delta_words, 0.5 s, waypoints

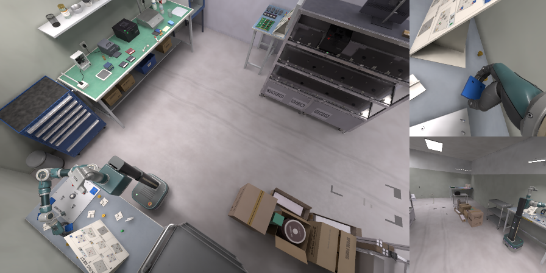R -1152 1633 -111, 0 100 0, 39 0 -92, 53, tips 15 12 124, 24 80 125, 7 80 125, -10 43 56, -22 41 51. Base. Camera 2585, 1 91 42, 100 -1 0

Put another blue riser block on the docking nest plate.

R left 48 down 4 away 60 cw 34 close 15t501515498i499492499m500492498r500500500l500500500 B500500500
